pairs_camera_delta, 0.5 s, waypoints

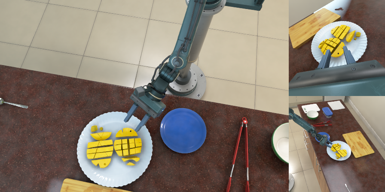R -40 95 902, -54 78 30, -74 -62 26, 40. Camera 947, 0 -38 -93

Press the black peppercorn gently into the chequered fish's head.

position x=+30 y=-46 z=-27 rotation rx=-0.2 ry=-0.1 rz=-0.4 grip=+43
